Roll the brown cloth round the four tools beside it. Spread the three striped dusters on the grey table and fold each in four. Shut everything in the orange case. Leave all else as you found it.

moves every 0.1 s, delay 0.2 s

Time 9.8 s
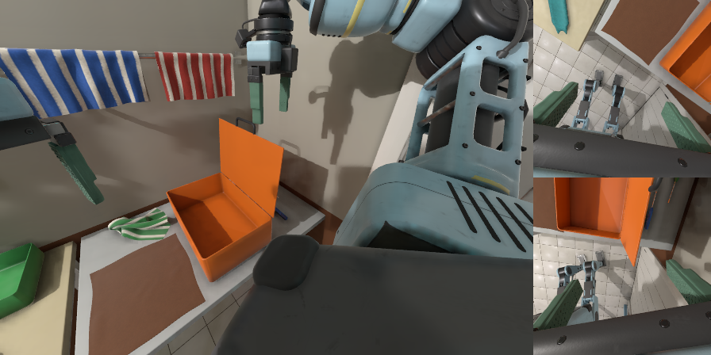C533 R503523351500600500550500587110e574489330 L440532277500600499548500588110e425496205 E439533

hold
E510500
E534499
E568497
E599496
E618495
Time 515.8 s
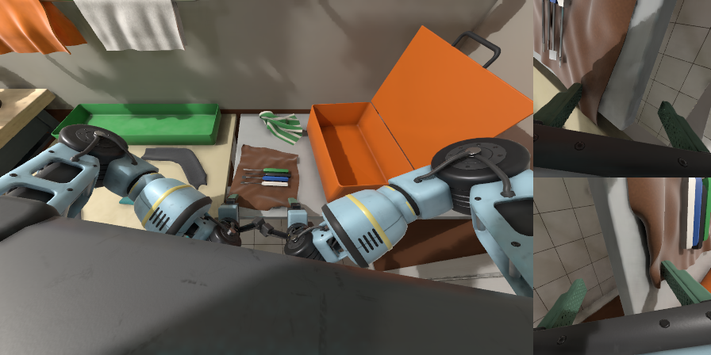C557 R521637301499577564499436577099e584556289 L474636305499576565501565424100e414565307 E509557

L500503500
L500503500
L500500500
hold
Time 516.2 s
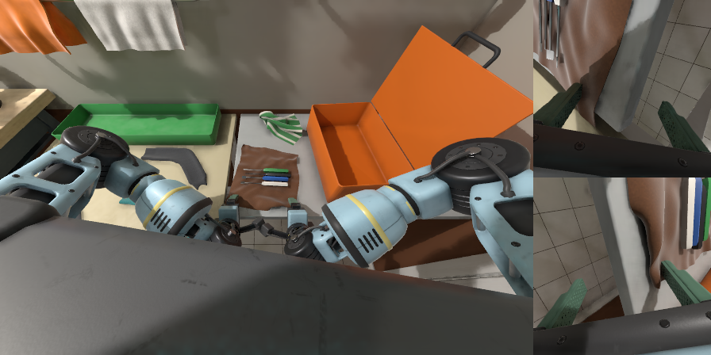C557 R521637302499577564499436577099e584556289 L474637306499576565501565424101e415565307 E509557

R500500500
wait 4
R500501499 L500501499
R500501497 L500501497
R500501495 L501501494
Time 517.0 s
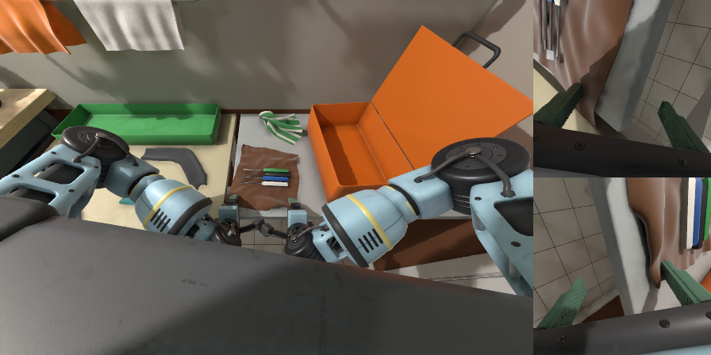C557 R521636301499577564499436577099e584556289 L474636305499576565501565424100e415565307 E509557

R501501494 L501501492
R501501494 L501501491
R501501494 L501501490
R501501493 L501501490
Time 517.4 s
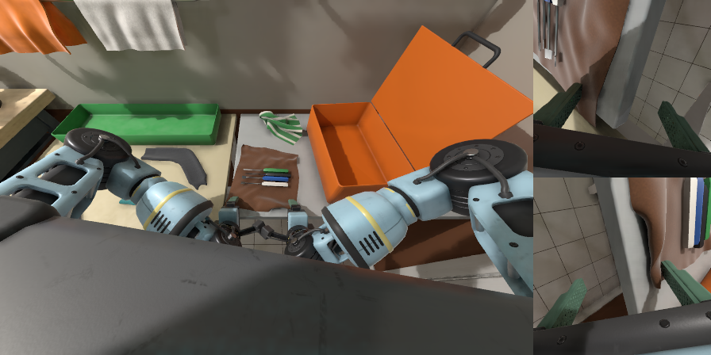C557 R521637299498577564499436577099e584557289 L475636303499576565501565424100e416567306 E509557

R501501493 L501501491
R500501493 L501501491
R500501493 L501501490
R501501493 L501501490
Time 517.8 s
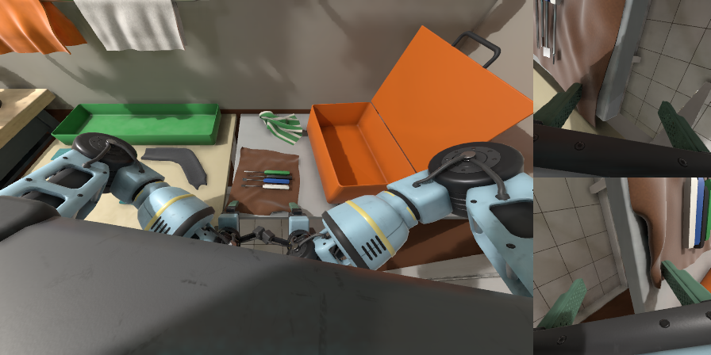C557 R522637297498576564499436576099e584558289 L475636299499576565501565424100e417570306 E509557

R501501494 L501501491
R501501494 L501501491
R500501493 L501501490
R500501493 L500501491e506503500
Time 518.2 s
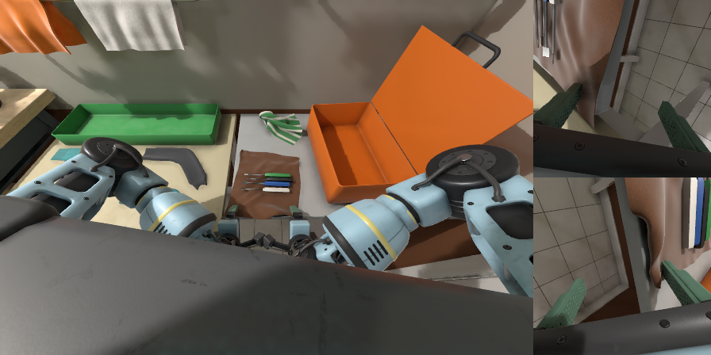C557 R522637294498576564499435576099e584559288 L476636295499576565501565424100e419572305 E509557

R500501493 L500501491
R501501494 L501501492
R501501495 L501501494
L501501496
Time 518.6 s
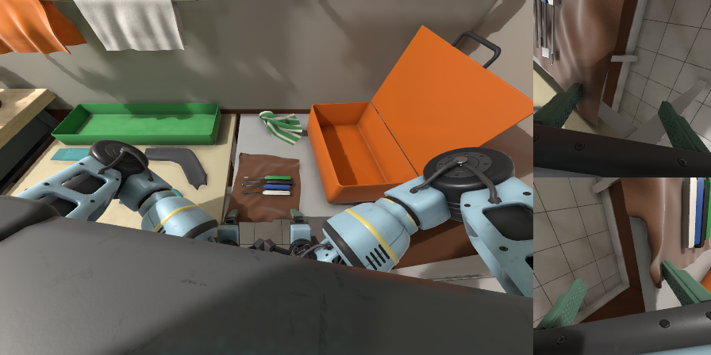C557 R522636291499576564499436576099e583560288 L476636291499576565501565424100e421574305 E509557

R500501499 L500501497
hold
hold
hold
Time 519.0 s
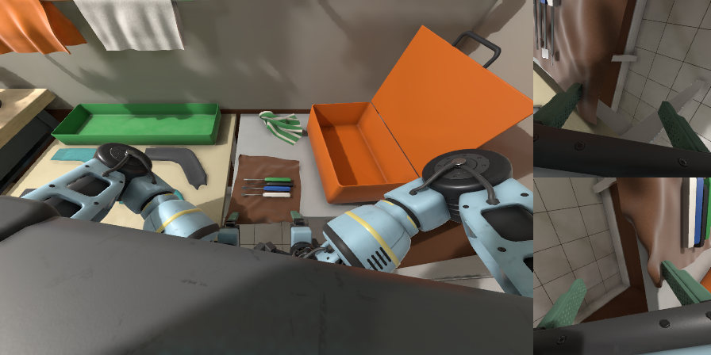C557 R522636290499576564499436576099e583561288 L476636290499576565501565424100e422575304 E509557

hold
hold
hold
hold
R500500501500500500494 L500500501499500500493
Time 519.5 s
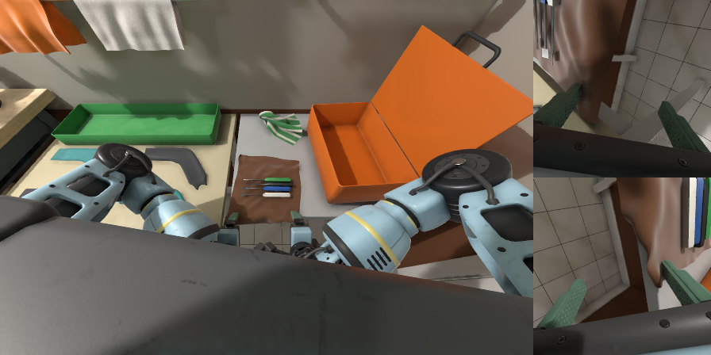C557 R522636290499576564499436576099e583561288 L476636290499576565501565424100e422575304 E509557

R500499502500500500479e499495502 L500498503499500500478
R500498503 L499497504
R500499504498500500482 L499499504498500500481
R500498506 L500497507
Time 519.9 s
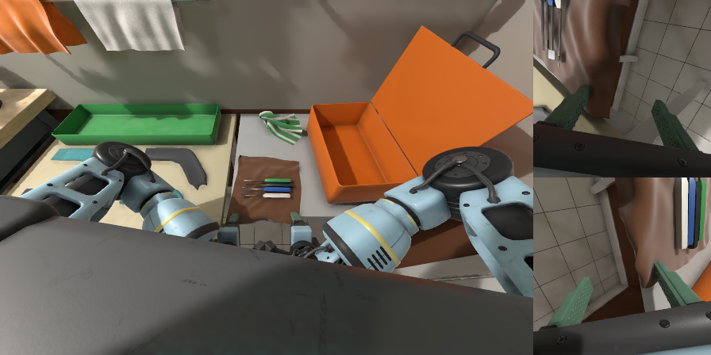C557 R522635291498575566499434575079e583559289 L476635291499576565501565424079e421573305 E509557

R501499505497500499482 L500496508499500500484
R501498507 L500495509
R501500505497500500483 L500496508499500500485
R500498505 L500495507
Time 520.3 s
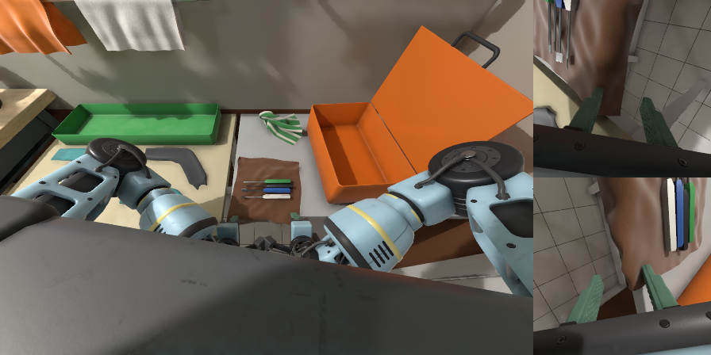C557 R522633294499576565499435576050e584557289 L476633293499576565501565424048e420571306 E509557

R501500503498500499485 L499496506499500500487
R501498502 L500495504
R501500499498500500488 L500495501500500500490
R500498500 L500495500
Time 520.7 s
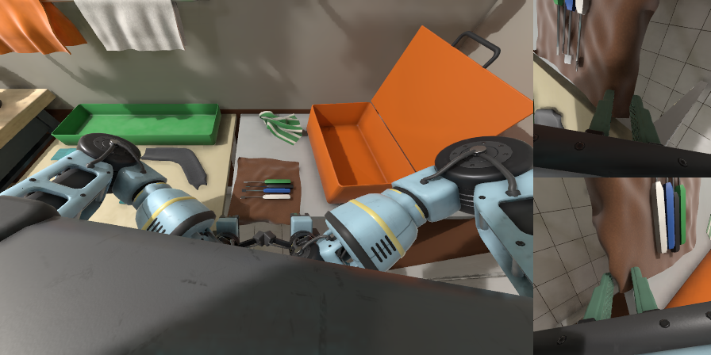C557 R522630295499576565498435576024e585555289 L476631295499577564501564423022e418569306 E509557

R500497502499500500494 L500496501500500500495
R500496503 L500496502
R500497503 L500496502500500500495
R500497502 L500497501
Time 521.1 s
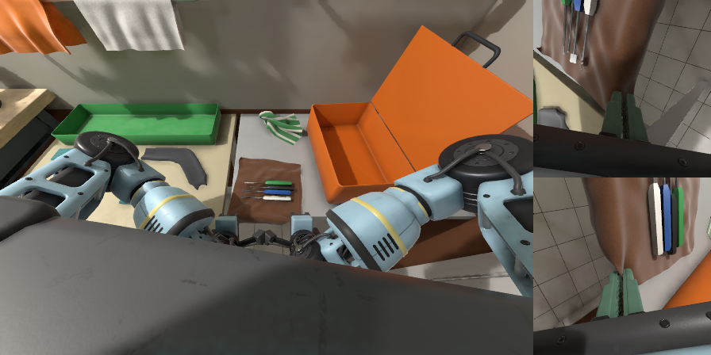C557 R522629296499576564498436576005e585553289 L476629296499577564501564423005e418568307 E509557

L500498501
R500499501500500500495
hold
hold
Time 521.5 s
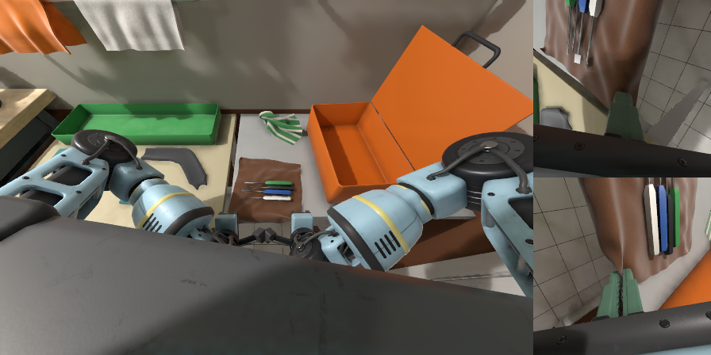C557 R522628296499577564498436577003e586553289 L476628296499576564501564424000e418567307 E509557

hold
hold
hold
hold
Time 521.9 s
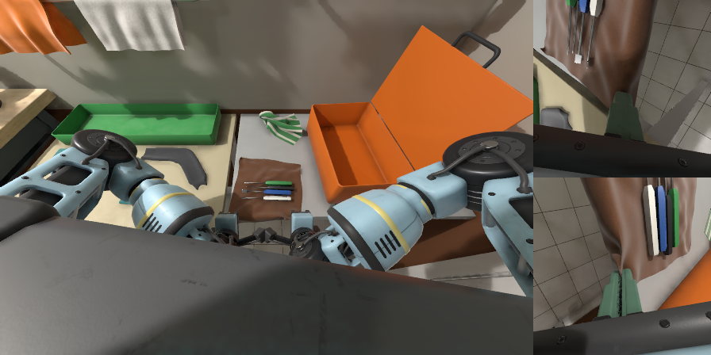C557 R522628296499577564498436577003e586553289 L476628296499576564501564424000e418567307 E509557

hold
hold
L500501499500500500513
L500503498500500501529
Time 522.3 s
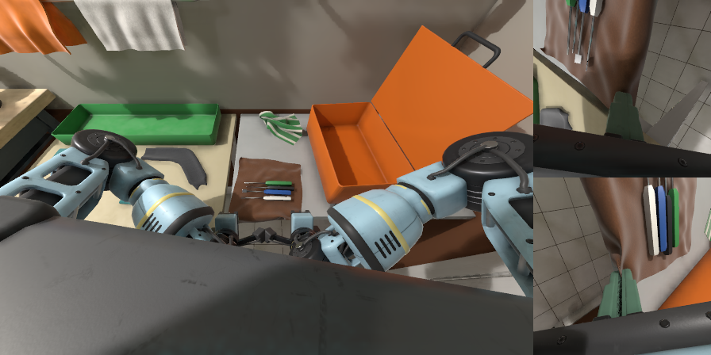C557 R522628296499577564498436577003e586553289 L476628296499576564501564424000e418567307 E509557

L500504497
L501505497500500500532
L501506497
L500506498500500500517
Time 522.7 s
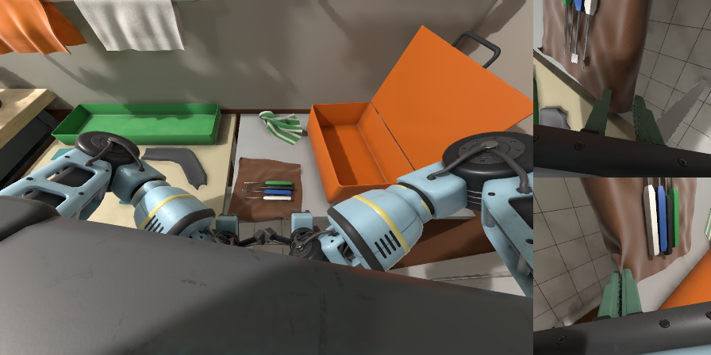C557 R522628296499577564498436577003e586553289 L476629295499576564501564424043e419569306 E509557

L500506499e503500501
L500505499
hold
hold
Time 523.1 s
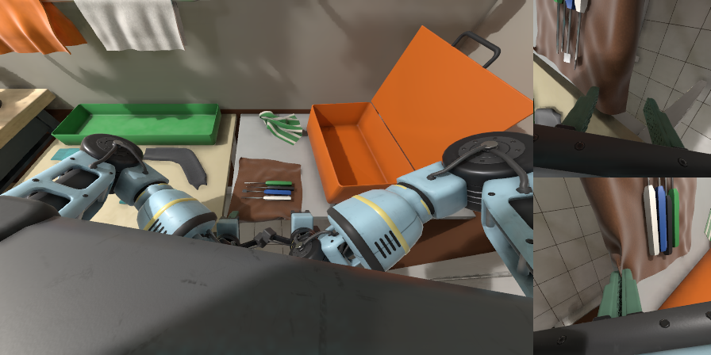C557 R522628296499577564498436577003e586553289 L476632294499576565501565424060e420570306 E509557

hold
L500501501
L500502501
L499503500
L499503500
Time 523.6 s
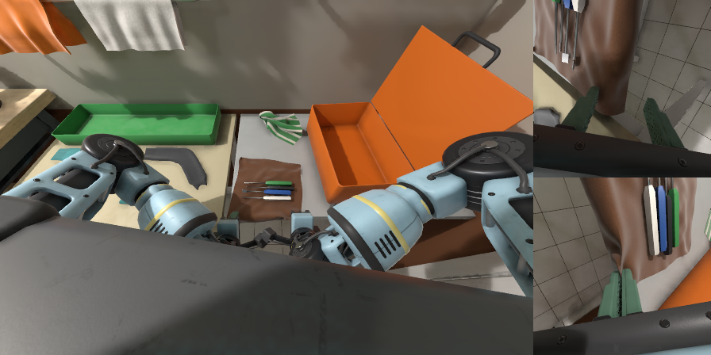C557 R522628296499577564498436577003e586553289 L476632294499576564501564424060e420570306 E509557

L500503502500499500500
L500502503
L500501504
L500501505
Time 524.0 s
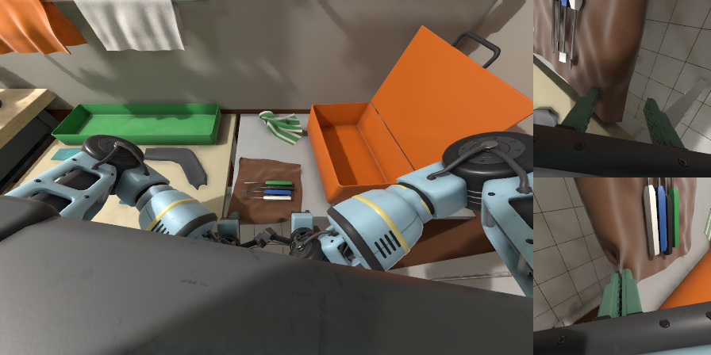C557 R522628296499577564498436576003e586553289 L476633295498576565502565424060e420570306 E509557

L500501505
L500501505
L500501505
L499501504
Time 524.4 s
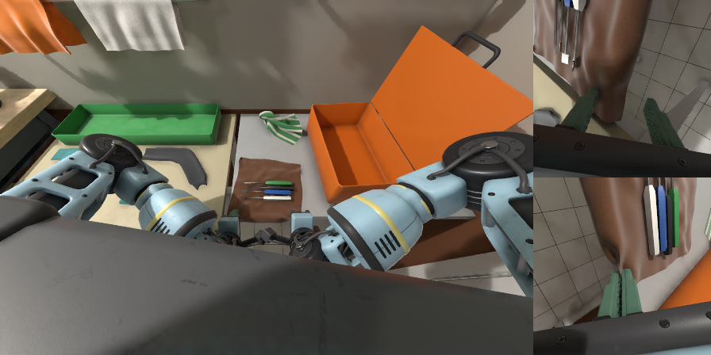C557 R522628296499577564498436576003e586553289 L476633297498576565502565424060e419569306 E509557

hold
L500501501
hold
hold
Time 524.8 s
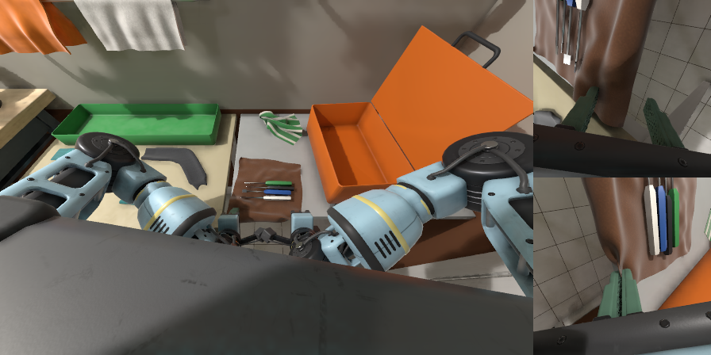C557 R522628296499577564498436576003e586553289 L476633298498576565502565424060e418569306 E509557

hold
L500501502
L500501503
L500501504
L500501504
L500501504
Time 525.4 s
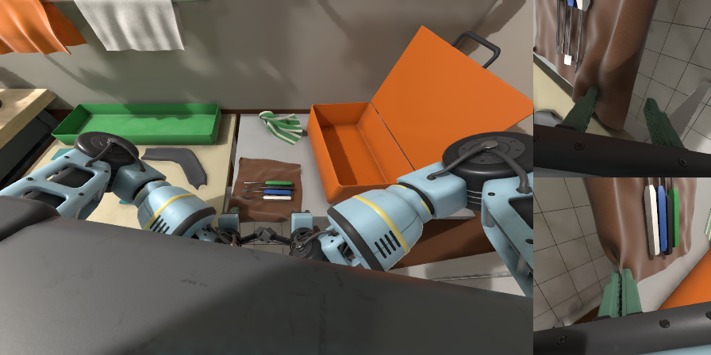C557 R522628296499577564498436576003e586553289 L476633299498576565502565424060e418568307 E509557

L500501504
hold
hold
hold
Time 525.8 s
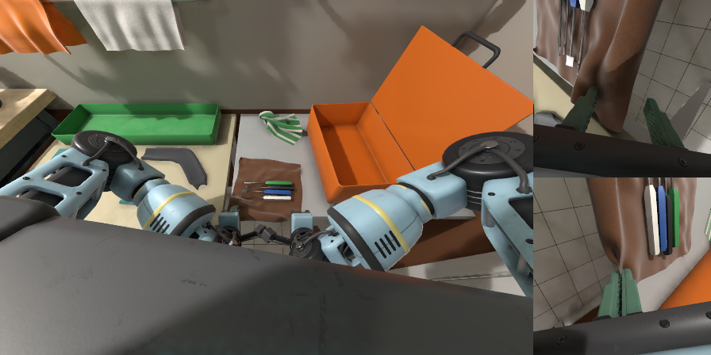C557 R522628296499577564498436576003e586553289 L476633300498576565502565424060e417568307 E509557

L500499501
L500497501
L500495501
L500494500499500499492
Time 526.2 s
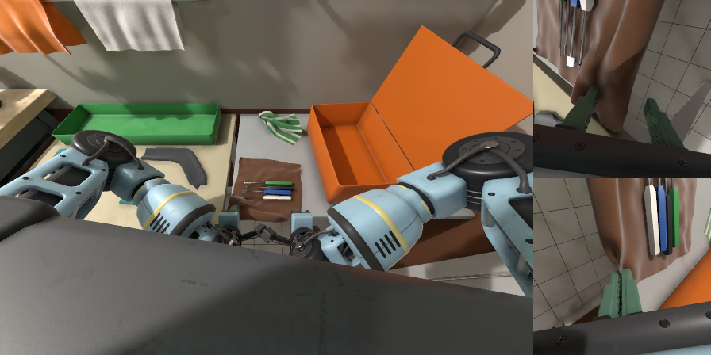C557 R522628296499577564498436576003e586553289 L476633300498576565502565424060e417567307 E509557

L500494498
L500494496500500500488
L500495495
L501496494500500500496
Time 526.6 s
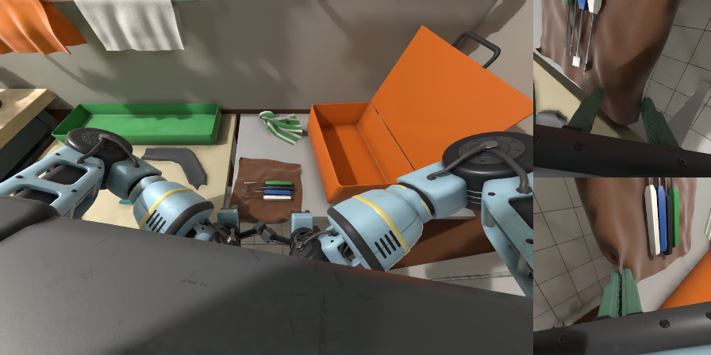C557 R522628296499577564498436577003e586553289 L476630300499577564502564423045e416566307 E509557

L501499495
L500502497
L500504498
L500505499
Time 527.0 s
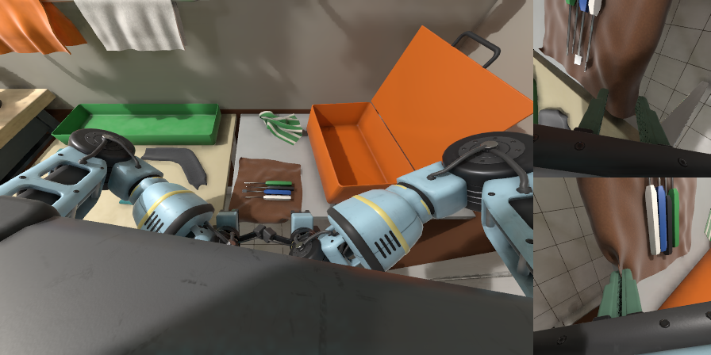C557 R522628296499577564498436577003e586553289 L476629298499577564502564423037e417567307 E509557

L500505500
L500504500e502499501
L500502499
L500501498500500500497
